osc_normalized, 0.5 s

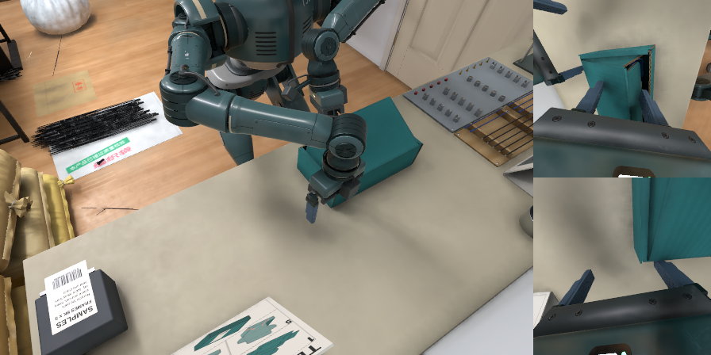R 555 -145 71, 0 0 -100, -14 99 0, 105. L 424 -59 122, 39 -1 -92, -87 33 -37, 63. Base. Camera 819 -449 666, -53 29 -80, 50 87 -1

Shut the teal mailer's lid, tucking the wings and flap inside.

[0.023, -0.023, 0.046, 0.000, 0.000, 0.000, -0.91, -0.024, -0.007, -0.005, -0.003, 0.155, 0.000, -0.36, 0.000, 0.000, 0.000]
